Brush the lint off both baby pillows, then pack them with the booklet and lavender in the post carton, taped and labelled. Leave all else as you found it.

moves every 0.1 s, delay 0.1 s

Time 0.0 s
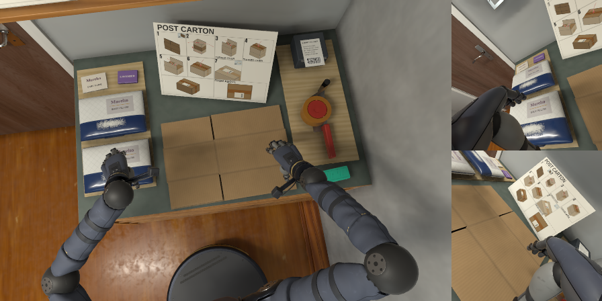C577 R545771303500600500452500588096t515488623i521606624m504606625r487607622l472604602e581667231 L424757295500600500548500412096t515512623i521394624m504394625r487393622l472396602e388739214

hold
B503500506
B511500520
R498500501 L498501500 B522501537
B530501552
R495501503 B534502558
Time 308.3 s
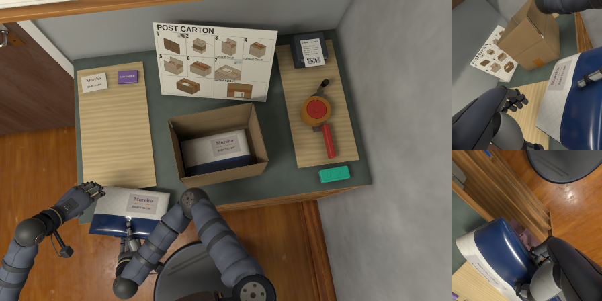C577 R419788250472519594504598481023t517522624i521558625m504561626r488562622l472590609e478752268 L390767269496599514433508426077t515499624i521407625m504407625r488407622l472406607e344745178

R494449510497501499500e491456514 L466474510502475497500
R493447512496500499500i499489497e494451514 L466474510502476497500
R493446512495500499500e497446513 L467473510502476497500
R493446512495500499500m500492497e500440511 L468473510502475497500
R493445512495501499500i499489496e503435507 L468473510502475496500e498493502
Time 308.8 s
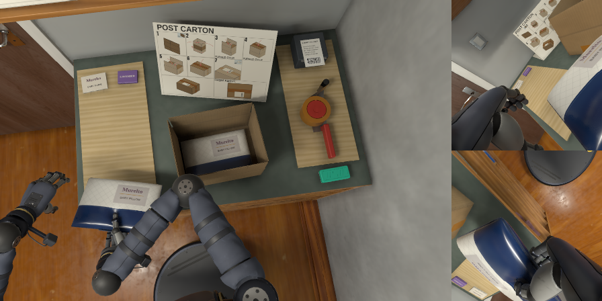C577 R416760256473527592506596473023t517522624i521558626m504561626r488562622l472590609e475729275 L371753275496599515475514404077t515500624i521407625m504407625r488406622l473408608e341738175

R494446513495501499500e508434504 L467473509502475496500e498488506
R496448513495501499500e513435500 L467474510501475497500
R503452515495500499500e521439499 L467473510502475497500
R511456518495500499500m501492497e530445499 L470475509502477497500
R521462521494500499500e538459503 L482484505501486499500
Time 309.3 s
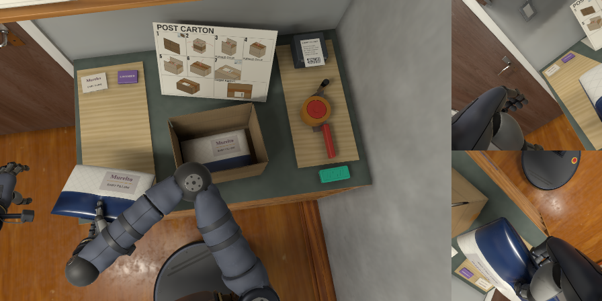C577 R415733263474537589508593464022t517522624i521558626m503560626r488562621l472590609e481694277 L352738280496599517523517404077t515500624i521407625m504407625r488406622l473408608e341732179

R530468523494500499500e544471506
R537474525494500498500e550480508
R542478526493500498500e552491509
R545483526492500498500e553502510
R547486526493500498500e553507508
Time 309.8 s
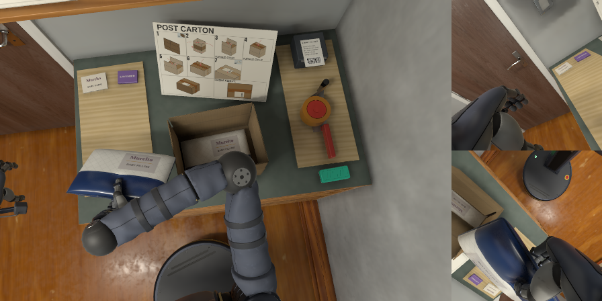C577 R434718276475549583511587452022t516522624i521558626m504560626r488562621l472590609e506680280 L350736281495598517530517406077t515500624i521407625m504407625r488406622l473408608e341730181

R548490525493499498500e552510505
R549492524492499498500e552512502
R549494524491499497500e550514499
R550496524491499497500e547516496 L500500500
R549496524492498497500e546509490
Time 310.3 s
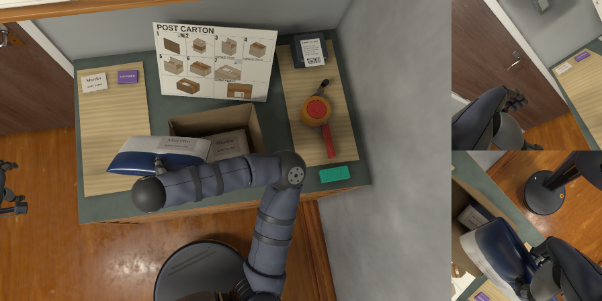C577 R460714289475562574515578439022t516522624i521558626m504560626r488561621l472590609e535686282 L350736281495598517530517406077t515500624i521407625m504407625r488406622l473408608e341730181

R549495524492498497500e544504486
R550495523492499497500e538507486
R550495523491499497500e534507486
R549496524491498497500e530503484
R546496522492499498500e525499484
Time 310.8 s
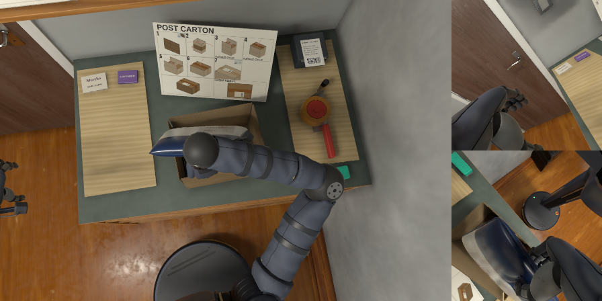C577 R488712302475575561521566428022t516522624i521558626m504560626r488561621l472590609e558691275 L350736281495598517530517406077t515500624i521407625m504407625r488406622l473408608e341730181

R528497513e514499490
R509498504499500499500e504498497
hold
hold
hold
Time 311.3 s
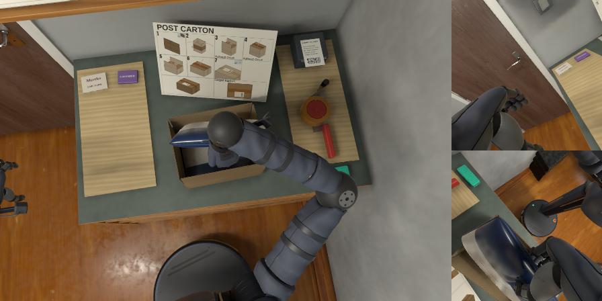C577 R498712307476579556523561424022t516522624i521558626m504560626r488561621l472590609e565690271 L350736281495598517530517406077t515500624i521407625m504407625r488406622l473408608e341730181

hold
L501499500
hold
hold
hold
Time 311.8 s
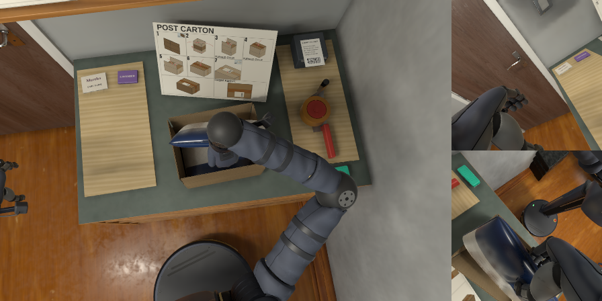C577 R498712307476579557523561424022t516522624i521558626m504560626r488561621l472590609e565690271 L350736281495598517530517406077t515500624i521407625m504407625r488406622l473408608e341730181

hold
hold
hold
hold
hold
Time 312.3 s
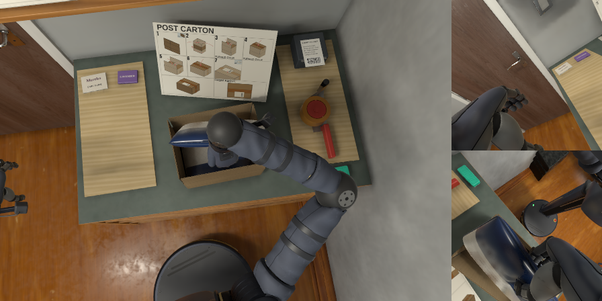C577 R498712307476579557523561424022t516522624i521558626m504560626r488561621l472590609e565690271 L350736281495598517530517406077t515500624i521407625m504407625r488406622l473408608e341730181

hold
hold
Rr500499500
hold
hold
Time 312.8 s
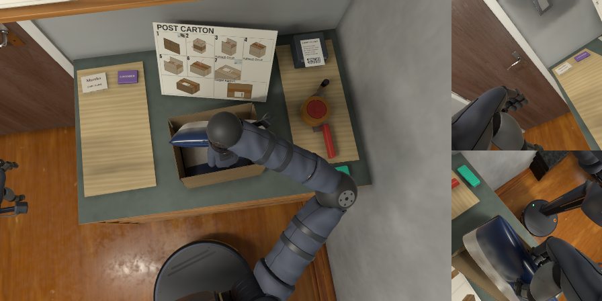C577 R498712307476579557523561424022t516522624i521558626m504559626r488561621l472590609e565690271 L350736281495598517530517406077t515500624i521407625m504407625r488406622l473408608e341730181

Rr500498499
hold
hold
Rr500499500
hold
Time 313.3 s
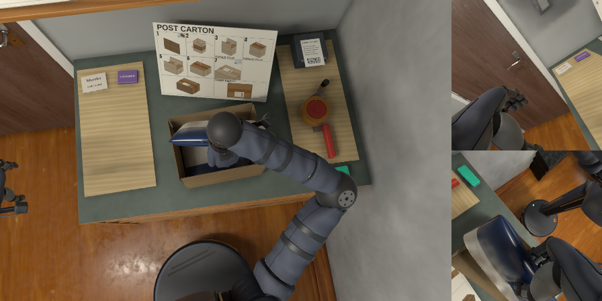C577 R498712307476579557523561424022t516522624i521558626m504559626r488560621l472590609e565690271 L350736281495598517530517406077t515500624i521407625m504407625r488406622l473408608e341730181

hold
hold
hold
hold
hold
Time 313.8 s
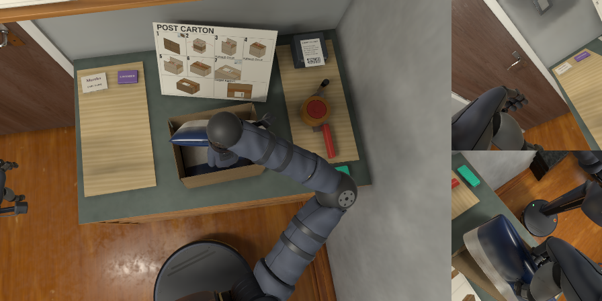C577 R498712307476579557523561424022t516522624i521558626m504559626r488560621l472590609e565690271 L350736281495598517530517406077t515500624i521407625m504407625r488406622l473408608e341730181

hold
hold
hold
hold
hold
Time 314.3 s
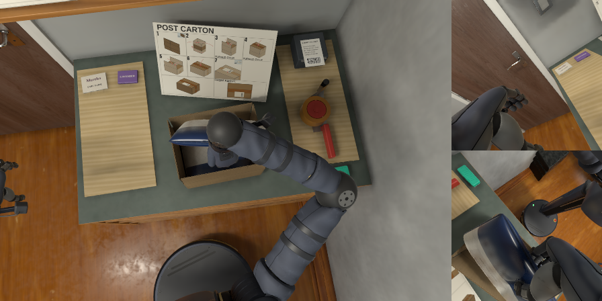C577 R498712307476579557523561424022t516522624i521558626m504559625r488560621l472590609e565690271 L350736281495598517530517406077t515500624i521407625m504407625r488406622l473408608e341730181

hold
hold
hold
hold
hold
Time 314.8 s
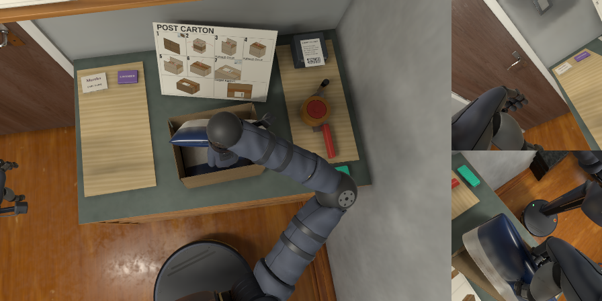C577 R498712307476579557523561424022t516522624i521558626m504559625r488560621l472590609e565690271 L350736281495598517530517406077t515500624i521407625m504407625r488406622l473408608e341730181

hold
hold
hold
hold
hold
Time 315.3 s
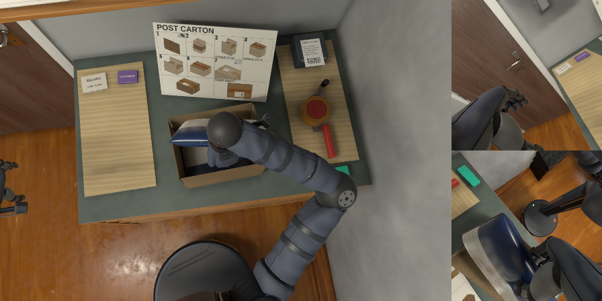C577 R498712307476579557523561424022t516522624i521558626m504559625r488560621l472590609e565690271 L350736281495598517530517406077t515500624i521407625m504407625r488406622l473408608e341730181

hold
hold
hold
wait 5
R500506501505494503500
R499512502510488506500
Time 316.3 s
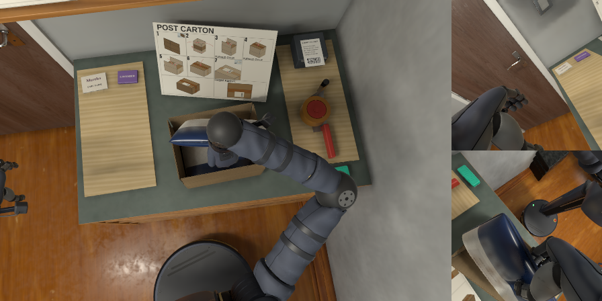C577 R497712307475578557523562425022t516522624i521558626m504559625r488560621l472590609e565690271 L350736281495598517530517406077t515500624i521407625m504407625r488406622l473408608e341730181

R500515502511486507500 L501499499
R500517503510486506500
R499524505505489504500
R498534507499493502500
R498544508495497500500
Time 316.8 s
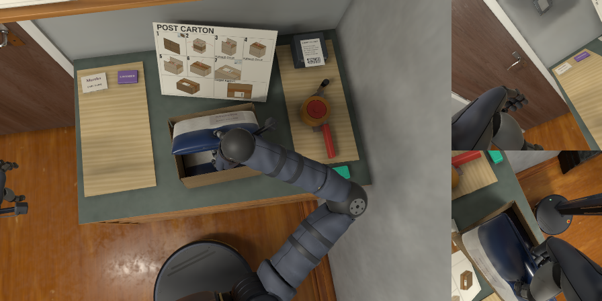C577 R496723309454566559532575442022t516522624i521558626m504559625r488560621l472590609e574699267 L350735281495598517530517406077t515500624i521407625m504407625r488406622l473408608e341730181

R499550509494499499500
R499553508496500499500e502510500
R499553507
R499552505501500501500
R500551504503500501500
